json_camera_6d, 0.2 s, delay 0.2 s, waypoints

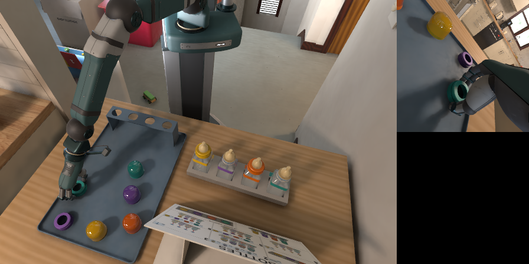R -418 193 837, -16 54 82, -37 74 -56, 52, tips 15 14 124, 21 81 125, 4 80 125. Base. Camera 812, 2 -60 -80
{"arm": {"position": [-0.418, 0.193, 0.837], "rotation": [0.916, 0.392, -0.081, -0.367, 0.743, -0.560], "gripper": 0.052, "thumb": [0.015, 0.014, 0.124], "index": [0.021, 0.081, 0.125], "middle": [0.004, 0.080, 0.125]}, "base": [0.000, 0.000, 0.000]}

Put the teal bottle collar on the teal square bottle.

{"arm": {"position": [-0.416, 0.188, 0.831], "rotation": [0.914, 0.396, -0.087, -0.373, 0.737, -0.563], "gripper": 0.033, "thumb": [0.016, 0.029, 0.122], "index": [0.021, 0.071, 0.124], "middle": [0.004, 0.075, 0.124]}, "base": [0.000, 0.000, 0.000]}
